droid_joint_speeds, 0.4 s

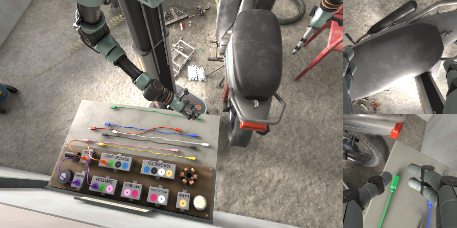R joints -41 1 104 54 -26 -10, 308 -160 61, 67 36 -65, 70 -59 39, 23, tips 0 -20 145, 12 19 147, -12 20 147. L joints 19 16 94 16 -112 91, 503 327 220, 0 0 -100, 0 -100 0, 126, tips 0 75 145, 12 -74 147, -12 -74 147. Torso joints 917. Base. Camera 501 -447 844, -32 24 -91, 76 64 -10

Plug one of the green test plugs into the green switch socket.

[0.08, -0.02, -0.20, 0.27, 0.10, -0.25, 0.82, 0.000, 0.000, 0.000, 0.000, 0.000, 0.000, 0.000, 0.000, 0.000, 0.01, 0.00, -0.01, -0.01, 0.00, 0.00, 0.00, 0.000, 0.000, 0.000, 0.000, 0.000, 0.000, 0.000, 0.000, 0.000, 0.000, 0.000, 0.000, 0.000]
